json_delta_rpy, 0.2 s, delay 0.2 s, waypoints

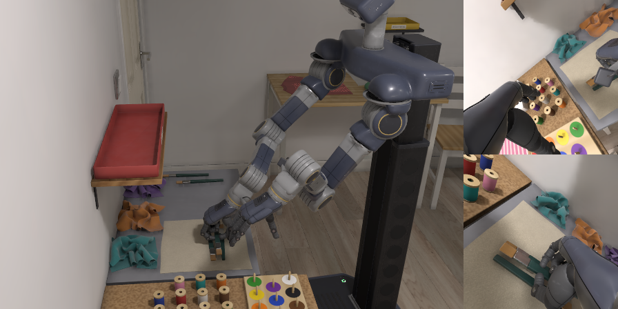R 542 116 18, 0 0 -100, 100 -9 0, 3, tips 18 33 106, 18 59 108, 7 44 65, -10 41 58, -22 41 53. L 480 335 182, 0 0 -100, -99 11 0, 96, tips 15 12 123, 21 -106 124, 4 -106 125, -13 -107 122, -28 -104 102. Base. Camera 751 1352 942, -18 -88 -44, -98 20 0

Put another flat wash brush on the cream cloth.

{"right": {"position": {"x": 0.5, "y": -1.7, "z": -8.1}, "grip": 0.00, "thumb": {"thumb_x": -0.1, "thumb_y": 1.6, "thumb_z": -1.3}, "index": {"index_x": 0.9, "index_y": -5.0, "index_z": -2.6}, "middle": {"middle_x": 0.0, "middle_y": 0.1, "middle_z": 0.0}, "ring": {"ring_x": -0.5, "ring_y": -0.5, "ring_z": 0.4}, "little": {"little_x": 0.3, "little_y": 0.0, "little_z": -0.1}}, "left": {"position": {"x": 0.1, "y": -0.1, "z": 0.0}, "rotation": {"roll": -0.1, "pitch": -0.1, "yaw": 0.4}}}
